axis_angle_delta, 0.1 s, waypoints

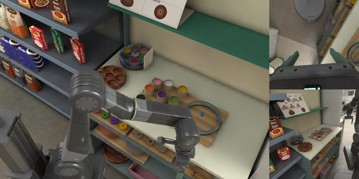R 509 33 200, 0 0 -100, 0 100 0, 110. Base. Camera 393 -461 1200, -8 65 -75, 99 12 0

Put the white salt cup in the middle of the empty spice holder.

position: -0.1 0.0 0.0; rotation: -0.06 -1.00 0.02 0.1
base: 3.1 -0.3 0.0
